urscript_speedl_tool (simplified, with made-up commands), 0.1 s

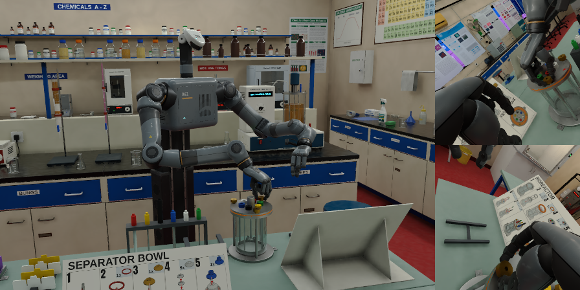R 170 517 1486, 0 100 0, 88 0 -47, 7, tips 13 30 123, 25 62 124, 6 44 65, -13 41 58. L 333 449 1591, -12 94 -32, 33 35 88, 19, tips 16 -22 123, 26 -71 125, 6 -44 74, -13 -41 66. Base. Camera 730, 0 20 98, 100 2 0

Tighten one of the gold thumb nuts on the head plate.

right: speedl(in_tool([0.002, -0.003, 0.003, 0.00, 0.00, 0.30]), a=5)
right: rq_move(255)
right: set_thumb([0.000, 0.000, 0.000])
right: set_index([0.000, 0.000, 0.000])
right: set_middle([0.000, 0.000, 0.000])
right: set_ring([0.000, 0.000, 0.000])
left: speedl(in_tool([0.000, 0.000, 0.000, 0.00, 0.00, 0.00]), a=5)
left: rq_move(205)
left: set_thumb([0.000, 0.000, 0.000])
left: set_index([0.000, 0.000, 0.000])
left: set_middle([0.000, 0.000, 0.000])
left: set_ring([0.000, 0.000, 0.000])
set_base([0.000, 0.000, 0.00])
